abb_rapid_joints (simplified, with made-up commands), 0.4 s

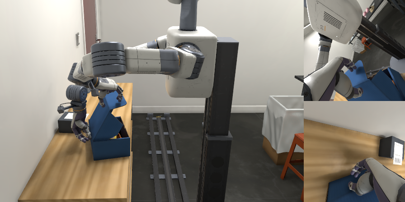R joints 71 5 -95 71 74 -86 101, 494 51 73, -55 22 -81, 64 -51 -57, 20, tips 15 29 124, 24 64 125, 6 65 125, -10 40 66, -22 39 59. L joints 104 41 -119 109 -25 60 58, 375 59 260, -4 -43 -90, 86 45 -25, 59, tips 15 -10 124, 23 -83 125, 6 -83 126, -10 -40 66, -21 -39 59. Torso joints 794. Base. Camera 218 1297 730, -2 -94 -35, -100 1 1
T_ROB_R: MoveAbsJ [71.5,4.9,-95.0,70.7,74.5,-85.9,101.2], v10, fine, tool0;
T_ROB_R: g_MoveTo 20.4;
T_ROB_R: Set_thumb [15.0,29.1,124.4];
T_ROB_R: Set_index [23.7,64.2,125.0];
T_ROB_R: Set_middle [6.2,64.8,125.4];
T_ROB_R: Set_ring [-10.3,40.3,65.9];
T_ROB_R: Set_little [-21.8,39.1,59.3];
T_ROB_L: MoveAbsJ [104.4,41.3,-118.9,108.9,-24.5,60.1,58.0], v10, fine, tool0;
T_ROB_L: g_MoveTo 58.7;
T_ROB_L: Set_thumb [14.8,-9.6,124.4];
T_ROB_L: Set_index [23.3,-83.1,125.4];
T_ROB_L: Set_middle [6.2,-83.4,125.7];
T_ROB_L: Set_ring [-9.8,-39.9,65.7];
T_ROB_L: Set_little [-21.0,-39.4,59.3];
Set_torso [794.3];
Set_base [0.0,0.0,0.0];

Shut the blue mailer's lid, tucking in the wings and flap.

T_ROB_R: MoveAbsJ [71.3,4.2,-95.5,70.1,74.2,-86.2,100.5], v10, fine, tool0;
T_ROB_R: g_MoveTo 20.2;
T_ROB_R: Set_thumb [15.0,28.3,124.1];
T_ROB_R: Set_index [23.6,64.4,125.1];
T_ROB_R: Set_middle [6.1,65.1,124.7];
T_ROB_R: Set_ring [-10.3,40.4,66.3];
T_ROB_R: Set_little [-21.4,39.3,59.7];
T_ROB_L: MoveAbsJ [105.2,40.8,-120.1,116.7,-36.8,51.2,52.0], v80, fine, tool0;
T_ROB_L: Set_thumb [14.7,-10.0,124.3];
T_ROB_L: Set_index [23.8,-83.2,125.3];
T_ROB_L: Set_middle [6.2,-84.0,125.6];
T_ROB_L: Set_ring [-9.9,-39.9,65.7];
T_ROB_L: Set_little [-21.6,-39.3,59.8];
Set_base [0.0,0.2,0.0];
